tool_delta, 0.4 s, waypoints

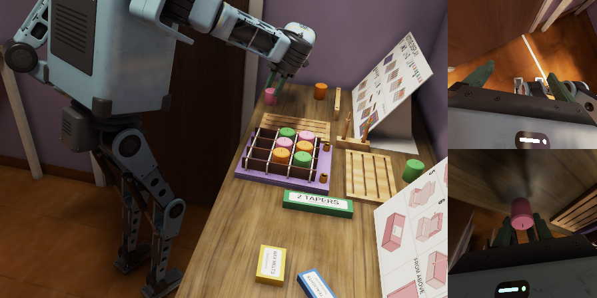R 199 592 1302, -32 93 -18, 50 0 -87, 45. L -336 810 1375, 48 84 26, 57 -7 -82, 110. Base. Camera 1447, 2 55 83, 100 -3 0

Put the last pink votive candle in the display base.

R494501486500500500490 B500500500
